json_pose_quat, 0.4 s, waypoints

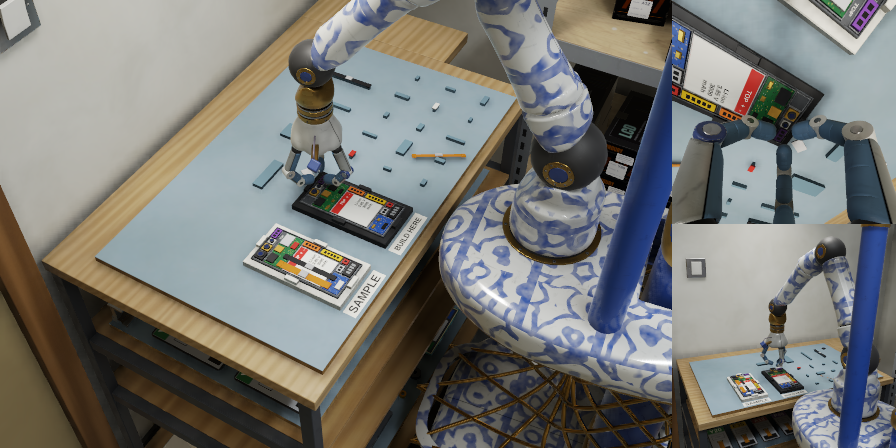R 468 32 53, 0 0 -100, 99 -13 0, 21, tips 0 -18 133, 16 9 133, -16 9 133. Base. Camera -28 999 1120, 29 -61 -74, -91 -40 -3
{"arm": {"position": [0.468, 0.032, 0.053], "rotation": [0.000, 0.752, 0.659, 0.001], "gripper": 0.021, "thumb": [0.000, -0.018, 0.133], "index": [0.016, 0.009, 0.133], "middle": [-0.016, 0.009, 0.133]}, "base": [0.000, 0.000, 0.000]}

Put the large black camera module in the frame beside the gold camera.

{"arm": {"position": [0.516, -0.113, 0.053], "rotation": [-0.001, 0.877, 0.481, 0.002], "gripper": 0.037, "thumb": [0.000, -0.027, 0.133], "index": [0.023, 0.013, 0.133], "middle": [-0.023, 0.013, 0.133]}}
